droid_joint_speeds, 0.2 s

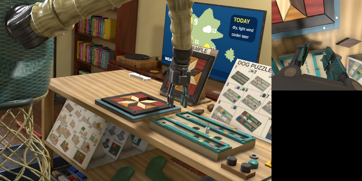R joints 127 40 29 112 -72 -50 -27, 681 -276 978, 0 0 -100, 98 -21 0, 49. Torso joints 746. Base. Camera -196 -1618 1486, 43 86 -28, 90 -43 7

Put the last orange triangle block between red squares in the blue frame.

[-0.10, 0.19, 0.07, -0.43, 0.12, -0.22, -0.97, 0.57, -0.007, 0.000, 0.000, 0.00]
